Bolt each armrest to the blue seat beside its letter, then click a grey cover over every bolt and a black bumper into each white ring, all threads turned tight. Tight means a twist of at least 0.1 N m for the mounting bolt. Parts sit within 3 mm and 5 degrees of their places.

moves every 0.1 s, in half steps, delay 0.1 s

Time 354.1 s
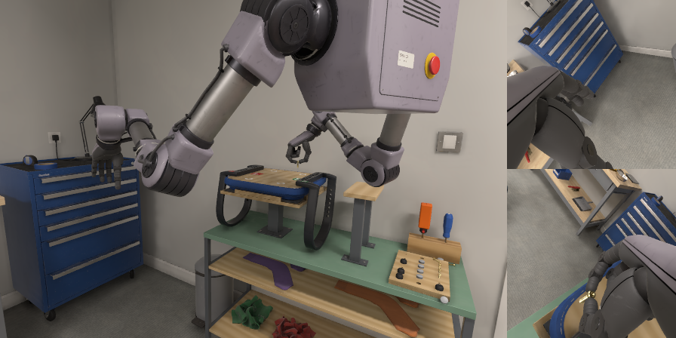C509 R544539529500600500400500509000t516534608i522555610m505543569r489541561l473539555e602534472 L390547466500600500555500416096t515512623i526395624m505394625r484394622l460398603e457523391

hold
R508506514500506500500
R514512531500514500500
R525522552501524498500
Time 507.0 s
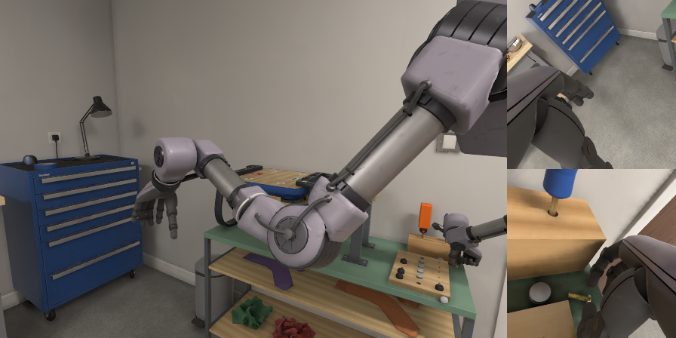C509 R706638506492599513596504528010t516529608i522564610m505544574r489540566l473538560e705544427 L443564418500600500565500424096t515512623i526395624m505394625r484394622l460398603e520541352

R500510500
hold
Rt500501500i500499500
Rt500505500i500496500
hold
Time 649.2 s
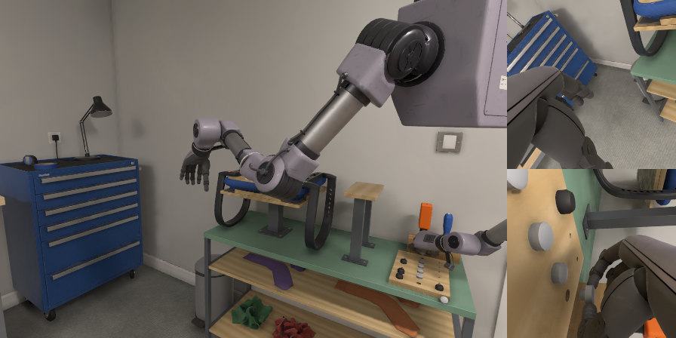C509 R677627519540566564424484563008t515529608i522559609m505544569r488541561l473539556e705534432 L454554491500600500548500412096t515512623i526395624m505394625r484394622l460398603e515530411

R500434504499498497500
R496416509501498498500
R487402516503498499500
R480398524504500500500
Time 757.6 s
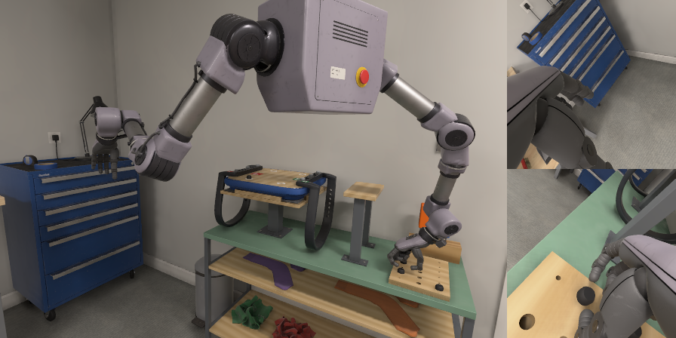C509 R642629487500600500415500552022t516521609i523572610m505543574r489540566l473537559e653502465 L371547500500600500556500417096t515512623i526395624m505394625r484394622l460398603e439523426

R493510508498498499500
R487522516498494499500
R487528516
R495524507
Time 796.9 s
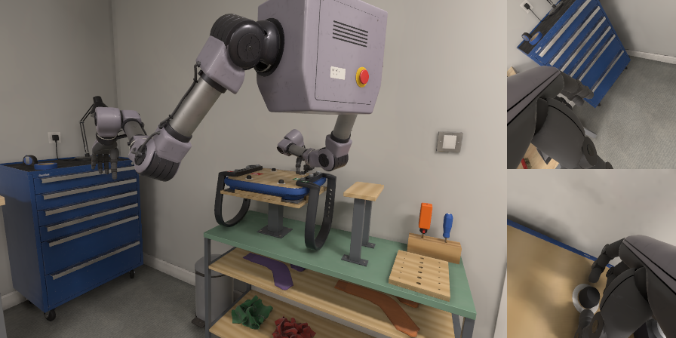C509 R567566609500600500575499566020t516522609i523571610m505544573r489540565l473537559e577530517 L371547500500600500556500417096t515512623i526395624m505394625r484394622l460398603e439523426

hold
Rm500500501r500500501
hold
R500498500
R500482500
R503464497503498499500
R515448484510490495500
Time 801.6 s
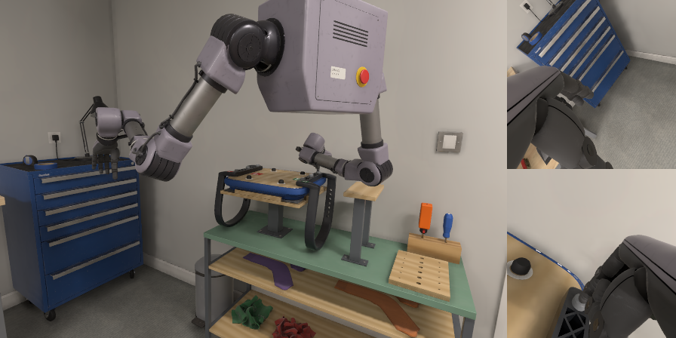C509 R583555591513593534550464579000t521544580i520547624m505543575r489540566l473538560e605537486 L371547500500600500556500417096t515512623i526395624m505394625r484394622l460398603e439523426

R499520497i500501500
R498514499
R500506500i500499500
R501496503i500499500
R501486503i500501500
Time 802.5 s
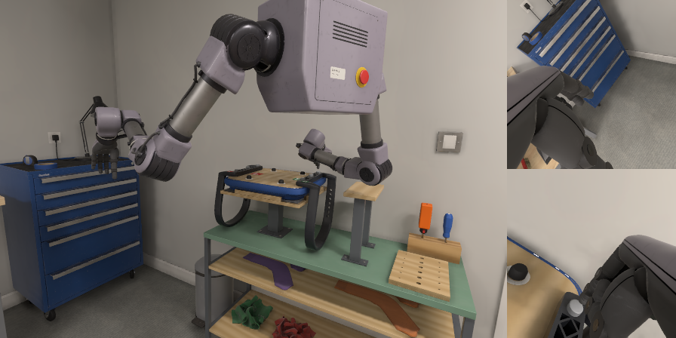C509 R582551590512594532550466580000t521543580i520545624m505543575r489540566l473538560e605537486 L371546500500600500556500417096t515512623i526395624m505394625r484394622l460398603e439523426

R462498438500472500500t500501500i500502501
R456502425500466500500
R457504423500466500500
R465512439499476502500
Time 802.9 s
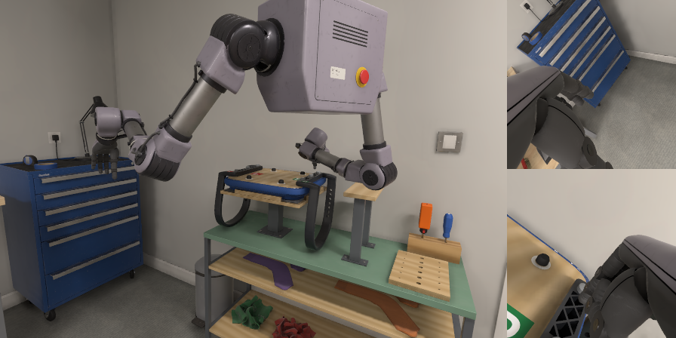C509 R574551576507594534533466588000t521544580i520547624m505543575r489540566l473538560e602538468 L371547500500600500556500417096t515512623i526395624m505394625r484394622l460398603e439523426

R475524458499486502500
R488528482
R495526492500498500500
R499522497
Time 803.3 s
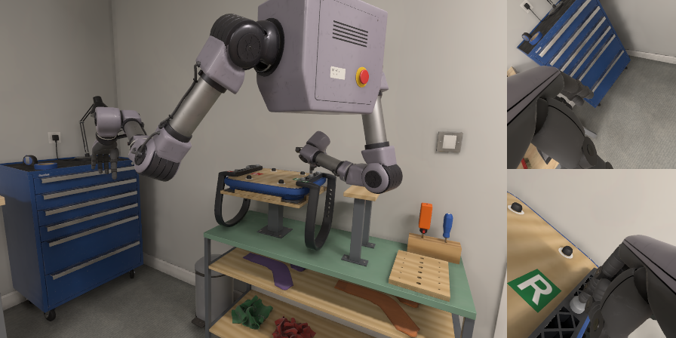C509 R569555569503594534525466591000t521544580i520547624m505543575r489540566l473538560e599537460 L371546500500600500556500417096t515512623i526395624m505394625r484394622l460398603e439523426

R500528496
R500528496
hold
hold
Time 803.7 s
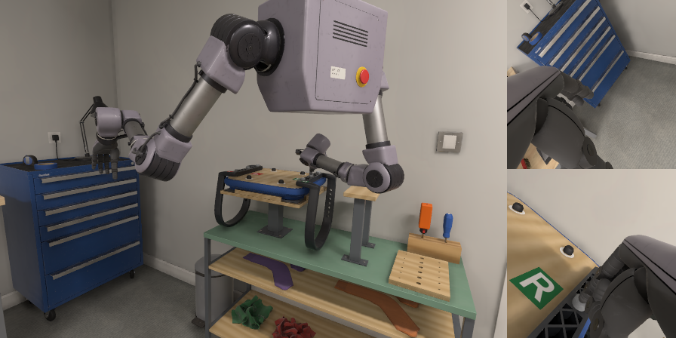C509 R569555569503593536525464590000t521544580i520547625m505543575r489540566l473538560e599537458 L371547500500600500556500417096t515512623i526395624m505394625r484394622l460398603e439523426

R499520497
R501514498
R500504500
R501496503
R501486503
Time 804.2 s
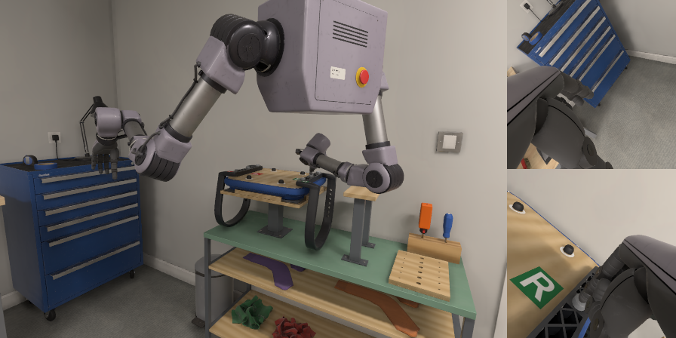C509 R569555568503594535525466591000t521544580i520548625m505543575r489540566l473538560e599538459 L371547500500600500556500417096t515512623i526395624m505394625r484394622l460398603e439523426

R499476504
R493470508
R485470518500498500500
R471478536500490500500
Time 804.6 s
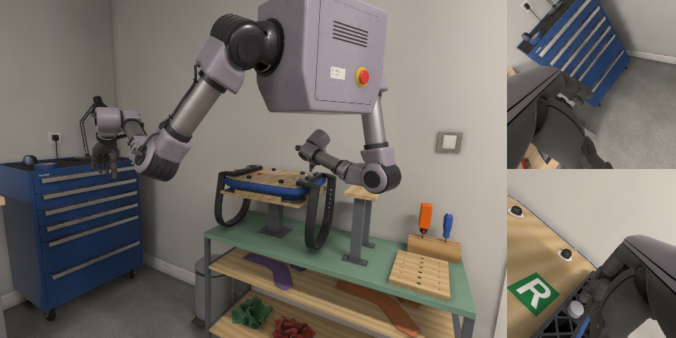C509 R568550570503594534525466591000t521544580i520547625m505543575r489540566l473538560e597539463 L371546500500600500556500417096t515512623i526395624m505394625r484394622l460398603e439523426

R455488556500482500500
R440496571500478500500
R433500579500476500500
R430500580500476500500
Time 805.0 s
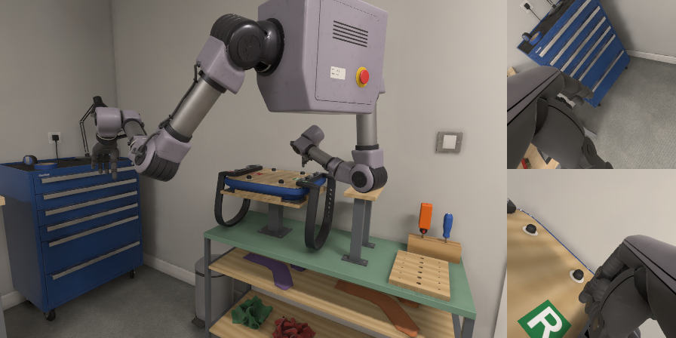C509 R558548582499594534513466593000t521544580i520547625m505543575r489540566l473538560e589540477 L371547500500600500556500417096t515512623i526395624m505394625r484394622l460398603e439523426

R432500583500476500500
R432500583500476500500
R429500584500476500500
R430498582501476503500
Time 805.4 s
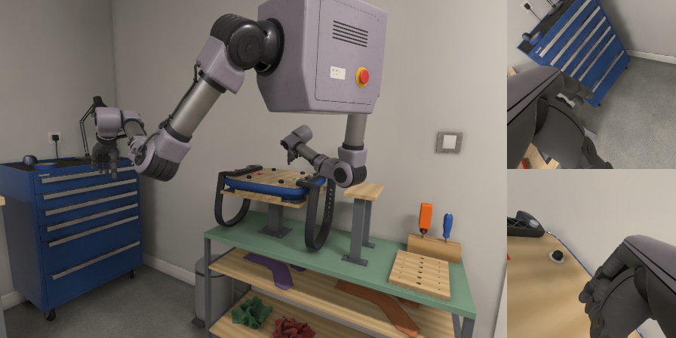C509 R543548599493594533496467594000t521544580i520547625m505543575r489540566l473538560e580539494 L371547500500600500556500417096t515512623i526395624m505394625r484394622l460398603e439523426

R430500582501476503500
R432500583500476500500
R432500583500478500500
R430500582502476501500
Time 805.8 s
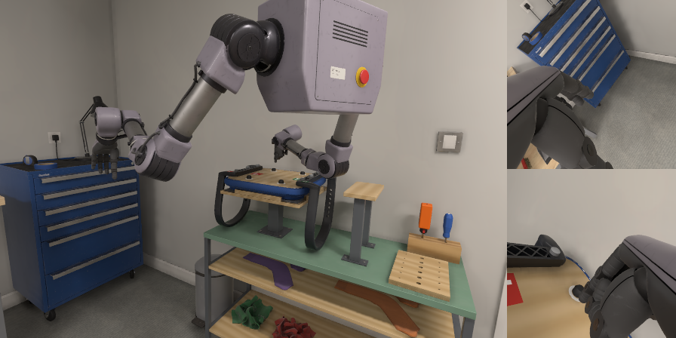C509 R527548616487594531480467592000t521544580i520547625m505543575r489540566l473538560e570533510 L371547500500600500556500417096t515512623i526395624m505394625r484394622l460398603e439523426

R430502582502476501500
R436502578500476500500
R443508570500476500500
R462524549502486501500
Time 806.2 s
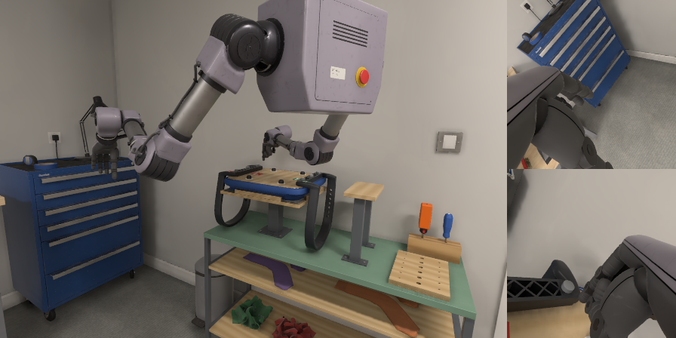C509 R512548633482594528464467587000t521544580i520547625m505543575r489540566l473538560e560521526 L371546500500600500556500417096t515512623i526395624m505394625r484394622l460398603e439523426

R477542527
R490542509
R498530499500500500500
R503524497
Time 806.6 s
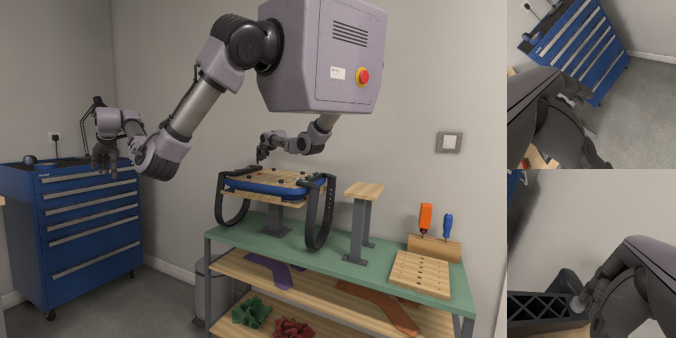C509 R508555638480594528461466585000t521544580i520547624m505543575r489540566l473538560e557517529 L371547500500600500556500417096t515512623i526395624m505394625r484394622l460398603e439523426

R505530493
R505530491
R505530491496500499500i500502501
hold
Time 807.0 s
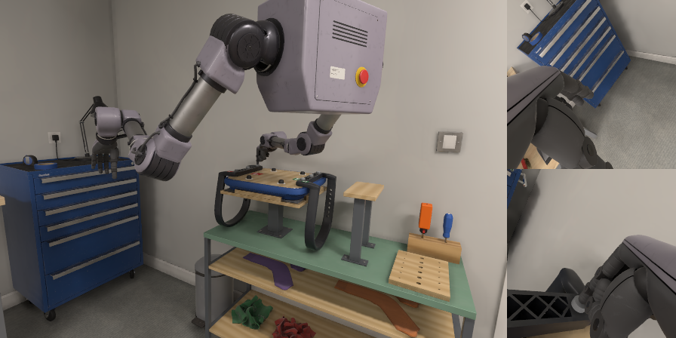C509 R508555639479593529461465585000t521544580i520546624m505543575r489540566l473538560e557518529 L371546500500600500556501417096t515512623i526395624m505394625r484394622l460398603e439523426

hold
R505534491
R506540490i500503501
hold
hold
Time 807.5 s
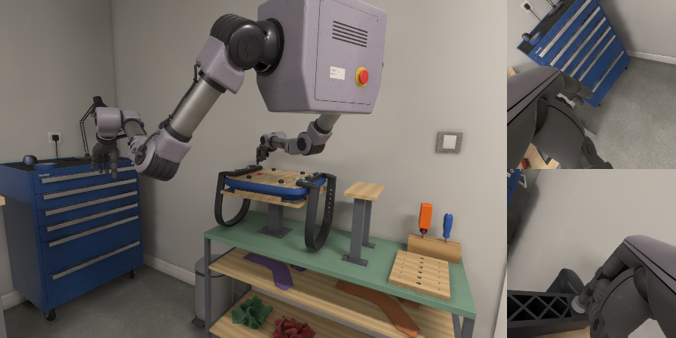C509 R508555639479593530461464585000t521544580i520545624m505543575r489540566l473538560e557518529 L371546501500600500556501417096t515512623i526395624m505394625r484394622l460398603e439523426

hold
R507546488i500504502
R507552488
R508552486i500506502
Ri500504502
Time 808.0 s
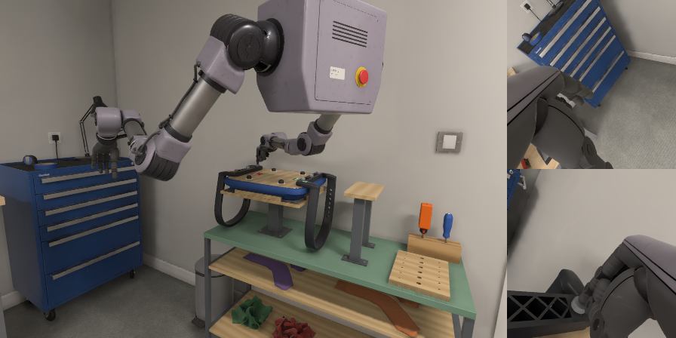C509 R507555639478593531461463584000t521544580i520544623m505543575r489540566l473538560e557518529 L371546501500600501556501417096t515512623i526395624m505394625r484394622l460398603e439523426

hold
Ri500506502
hold
Ri501507502
hold
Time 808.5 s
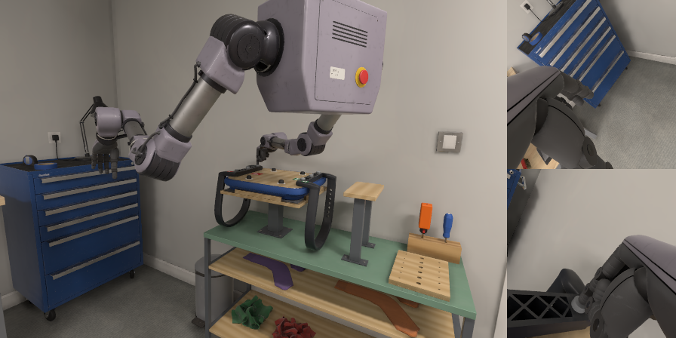C509 R508555639478593530461463584000t521544580i520545624m505543575r489540566l473538560e558518528 L371546501500600500556501417096t515512623i526395624m505394625r484394622l460398603e439523426

R507540488
R505528491i501506502
R504512495
R501496498i501506502
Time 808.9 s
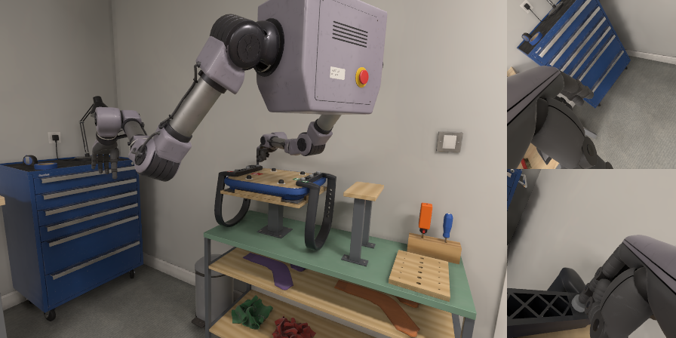C509 R508555639479594529461465585000t521544580i520546624m505543575r489540566l473538560e557518529 L371547500500600500556500417096t515512623i526395624m505394625r484394622l460398603e439523426

R500486500i501507502
R498478499i501507502
R495478492i500501500
R490486481500496500500i500499500
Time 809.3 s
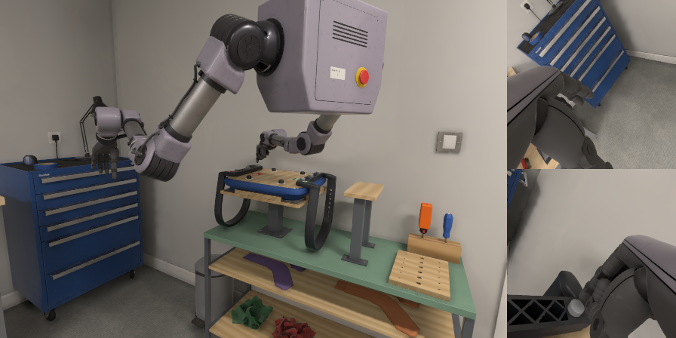C509 R507551638480594528460466585000t521544580i521549625m505543575r489540566l473538560e557518529 L371546500500600500556500417096t515512623i526395624m505394625r484394622l460398603e439523426

R486496475500486500500i500498499
R482498474500476500500
R479500466500470500500
R474500458500466500500
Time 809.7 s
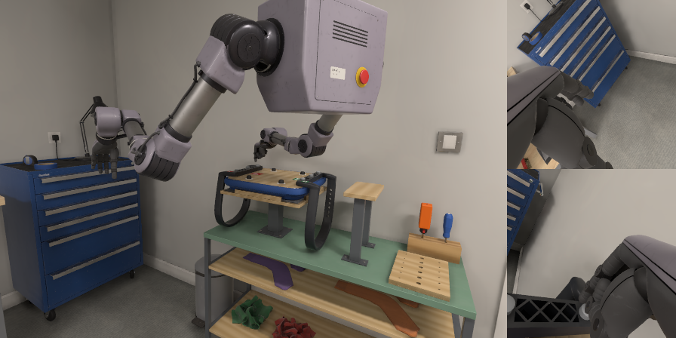C509 R504550632476594525448466579000t521544580i520547624m505543575r489540566l473538560e559520527 L371546500500600500556500417096t515512623i526395624m505394625r484394622l460398603e439523426

R468502449500464500500
R467502451500466500500
R473502459497466501500
R479504466497468501500
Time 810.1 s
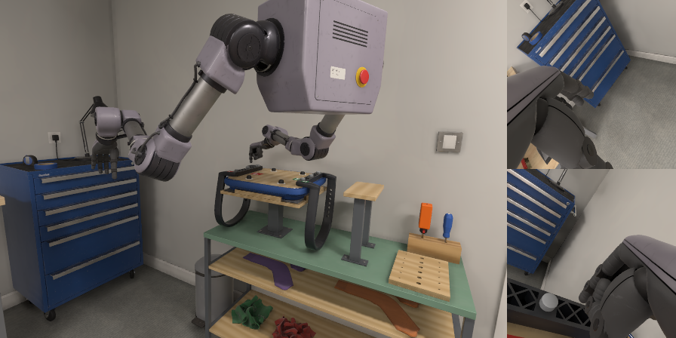C509 R497551622471594518430466563000t521544580i520547624m505543575r489540566l473538560e560522525 L371546500500600500556500417096t515512623i526395624m505394625r484394622l460398603e439523426

R485512473500478500500
R486524475500490500500
R489528483
R498526493
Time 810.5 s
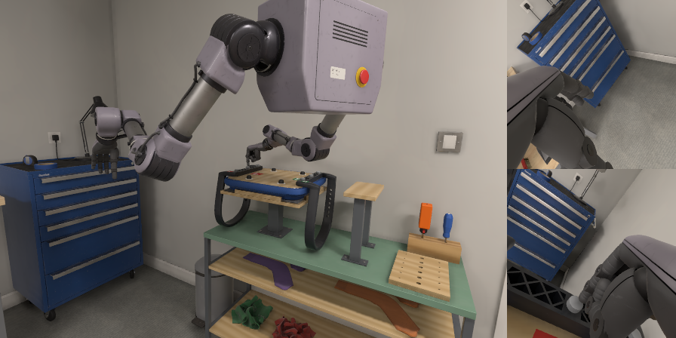C509 R494555617469594515424466556000t521544580i520547624m505543575r489540566l473538560e560523523 L371546500500600500556500417096t515512623i526395624m505394625r484394622l460398603e439523426

R504526500i500503502
R506534496
R508534495i500502501
R508534495497500497500
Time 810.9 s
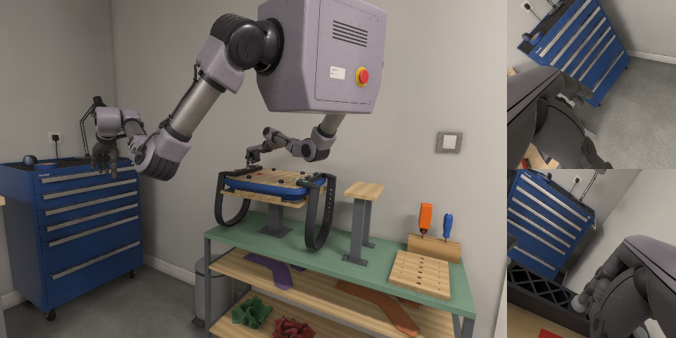C509 R494555617468593516425464556000t521544580i520545624m505543575r489540566l473538560e561524523 L371546500500600500556501417096t515512623i526395624m505394625r484394622l460398603e439523426

R506532496
hold
Ri500503501
hold
Ri500504501
R506526496
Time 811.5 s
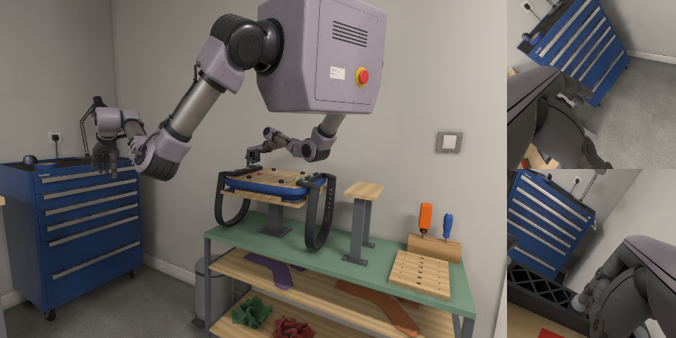C509 R494555617467593516425464556000t521544580i520545624m505543575r489540566l473538560e561524523 L371546500500600500556500417096t515512623i526395624m505394625r484394622l460398603e439523426

R503518497
R503508499i500503501
R500496500
R499486502i500503501
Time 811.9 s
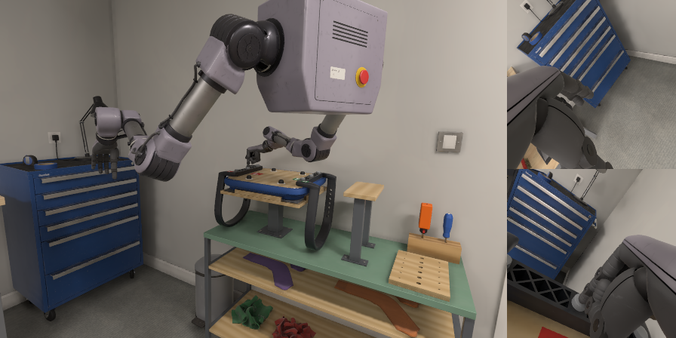C509 R494555617469594515424466556000t521544580i520546624m505543575r489540566l473538560e561523524 L371547500500600500556500417096t515512623i526395624m505394625r484394622l460398603e439523426

R498478499i500505502
R493478491i500503501
R488486482500496500500i500501500
R483494476500486500500i500499500
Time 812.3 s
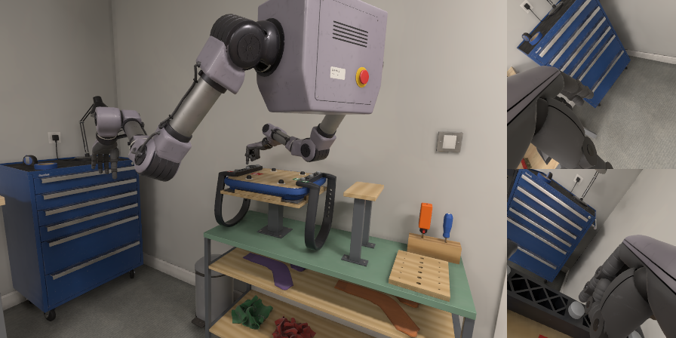C509 R493551615469594515424466555000t521544580i520547624m505543575r489540566l473538560e560523523 L371546500500600500556500417096t515512623i526395624m505394625r484394622l460398603e439523426

R482498476500476500500
R478498468500470500500
R471498459500466500500
R466500450500466500500
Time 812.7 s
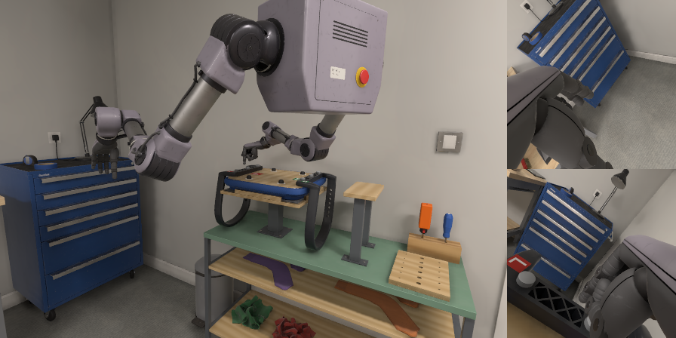C509 R488550607467594509414466539000t521544580i520547625m505543575r489540566l473538560e559523523 L371546500500600500556500417096t515512623i526395624m505394625r484394622l460398603e439523426

R465502452500466500500
R471502459498466499500
R476504467497468501500
R480512473499480502500
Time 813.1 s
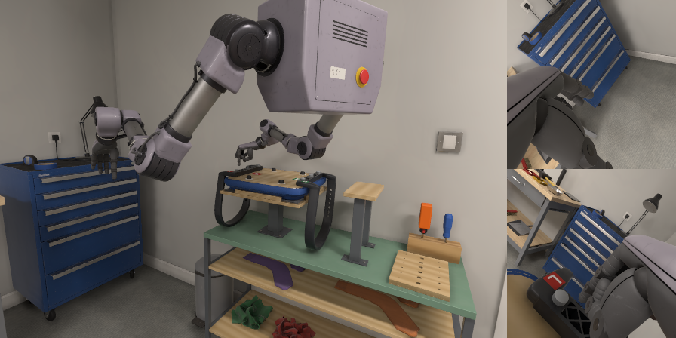C509 R481551598466594500407466517000t521544580i520547625m505543575r489540566l473538560e556521525 L371546500500600500556500417096t515512623i526395624m505394625r484394622l460398603e439523426

R485524477500490500500
R491530484
R500526496
R506526500
